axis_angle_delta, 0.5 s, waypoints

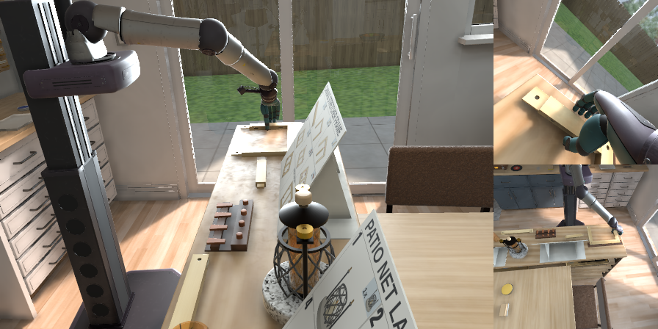R 567 354 18, 1 -1 -100, 6 100 -1, 52, tips 15 13 124, 21 81 126, 4 80 125, -13 80 121, -28 83 109. Base. Camera 518 -1178 552, -3 91 -42, 100 0 -7

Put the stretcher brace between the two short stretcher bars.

position: 0.1 0.0 1.9; gripper: 5.2; thumb: 0.0 -0.1 0.0; index: 0.0 0.1 0.0; middle: 0.0 0.1 0.0; ring: 0.0 0.0 0.0; little: 0.0 0.0 0.0
base: 0.0 0.0 0.0
